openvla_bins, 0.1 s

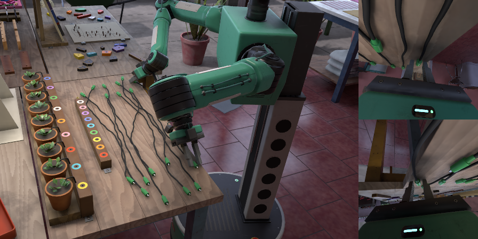R -220 -193 1735, -61 32 72, -61 39 -69, 24. L 54 148 1240, 29 95 -11, 86 -21 46, 23. Camera 803, 8 -84 -54

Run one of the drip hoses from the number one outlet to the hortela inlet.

128 129 129 128 128 128 55 128 129 129 128 128 128 54
